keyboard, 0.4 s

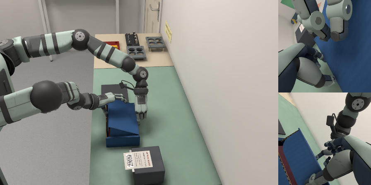R -82 768 879, 43 88 20, 73 -47 50, 81, tips 11 -8 104, 18 89 104, 3 89 105, -10 90 102. L 23 828 870, 0 100 0, -9 0 100, 22, tips 12 -15 104, 13 -64 105, 6 -36 62, -8 -34 55. Base. Camera 878, 2 61 79, 100 -3 0

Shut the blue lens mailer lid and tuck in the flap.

R> a4 f18 s1 x10 thumb 1 -1 0 L> x1
